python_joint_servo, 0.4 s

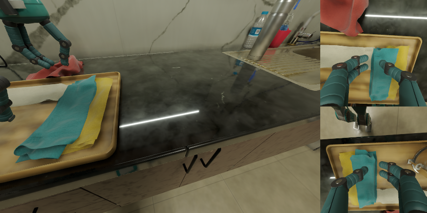R joints 112 -9 -83 65 101 -80 -10, 292 248 946, 1 -1 -100, -24 97 -1, 24, tips 0 -21 146, 12 20 146, -12 20 146. L joints 87 68 -83 88 -83 79 -38, 505 300 945, 0 -1 -100, 24 -97 1, 24, tips 0 21 145, 12 -20 146, -12 -20 146. Torso joints 489. Base. Head 0 42. Camera 192 0 1053, 74 0 -67, 0 -100 0
right.servo_j([1.949, -0.149, -1.447, 1.135, 1.761, -1.388, -0.171])
right.gripper.move(0.024)
right.move_thumb(0.000, -0.021, 0.146)
right.move_index(0.012, 0.020, 0.146)
right.move_middle(-0.012, 0.020, 0.146)
left.servo_j([1.511, 1.178, -1.441, 1.540, -1.440, 1.374, -0.667])
left.gripper.move(0.024)
left.move_thumb(0.000, 0.021, 0.145)
left.move_index(0.012, -0.020, 0.146)
left.move_middle(-0.012, -0.020, 0.146)
torso.move(0.489)
base.move(0.000, 0.000, 0.000)
head.move(-0.001, 0.734)

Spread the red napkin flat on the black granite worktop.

right.servo_j([1.944, -0.092, -1.436, 1.194, 1.758, -1.399, -0.230])
right.move_thumb(0.000, -0.022, 0.146)
left.servo_j([1.525, 1.179, -1.436, 1.533, -1.431, 1.391, -0.634])
left.gripper.move(0.025)
